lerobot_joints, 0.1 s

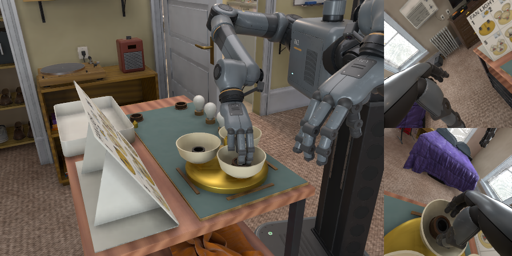R joints 104 17 -92 97 89 -30 19, 415 282 100, 0 6 -100, 7 100 6, 52, tips 17 12 124, 27 80 125, 6 81 125, -13 41 66. L joints -24 65 63 122 74 -100 20, 351 572 277, 0 0 -100, -94 -35 0, 96, tips 17 13 122, 29 -106 123, 6 -107 125, -18 -107 121. Torso joints 585. Camera 630 1012 518, -11 -90 -41, -99 13 -3
{"right_j1.pos": 103.9, "right_j2.pos": 17.4, "right_j3.pos": -92.1, "right_j4.pos": 96.8, "right_j5.pos": 88.6, "right_j6.pos": -30.2, "right_j7.pos": 19.1, "right_grip.pos": 54, "right_thumb_x.pos": 16.8, "right_thumb_y.pos": 12.2, "right_thumb_z.pos": 123.7, "right_index_x.pos": 26.6, "right_index_y.pos": 80.4, "right_index_z.pos": 124.8, "right_middle_x.pos": 5.6, "right_middle_y.pos": 81.0, "right_middle_z.pos": 124.8, "right_ring_x.pos": -13.1, "right_ring_y.pos": 40.6, "right_ring_z.pos": 66.1, "left_j1.pos": -23.6, "left_j2.pos": 65.5, "left_j3.pos": 63.5, "left_j4.pos": 121.8, "left_j5.pos": 73.6, "left_j6.pos": -100.0, "left_j7.pos": 20.4, "left_grip.pos": 100, "left_thumb_x.pos": 16.9, "left_thumb_y.pos": 12.7, "left_thumb_z.pos": 122.0, "left_index_x.pos": 29.1, "left_index_y.pos": -106.0, "left_index_z.pos": 123.5, "left_middle_x.pos": 5.6, "left_middle_y.pos": -106.9, "left_middle_z.pos": 124.6, "left_ring_x.pos": -18.0, "left_ring_y.pos": -107.0, "left_ring_z.pos": 121.0, "t1.pos": 585.2}

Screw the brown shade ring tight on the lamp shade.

{"right_j1.pos": 97.2, "right_j2.pos": 14.3, "right_j3.pos": -82.7, "right_j4.pos": 87.9, "right_j5.pos": 106.8, "right_j6.pos": -41.0, "right_j7.pos": -16.1, "right_grip.pos": 54, "right_thumb_x.pos": 17.0, "right_thumb_y.pos": 12.1, "right_thumb_z.pos": 123.7, "right_index_x.pos": 26.4, "right_index_y.pos": 79.8, "right_index_z.pos": 124.8, "right_middle_x.pos": 5.6, "right_middle_y.pos": 80.9, "right_middle_z.pos": 124.8, "right_ring_x.pos": -13.2, "right_ring_y.pos": 40.6, "right_ring_z.pos": 67.0, "left_j1.pos": -23.6, "left_j2.pos": 65.6, "left_j3.pos": 63.4, "left_j4.pos": 121.7, "left_j5.pos": 73.6, "left_j6.pos": -100.0, "left_j7.pos": 20.5, "left_grip.pos": 100, "left_thumb_x.pos": 16.9, "left_thumb_y.pos": 12.7, "left_thumb_z.pos": 122.0, "left_index_x.pos": 29.1, "left_index_y.pos": -106.0, "left_index_z.pos": 123.5, "left_middle_x.pos": 5.6, "left_middle_y.pos": -106.9, "left_middle_z.pos": 124.6, "left_ring_x.pos": -18.0, "left_ring_y.pos": -107.0, "left_ring_z.pos": 121.0, "t1.pos": 585.1}
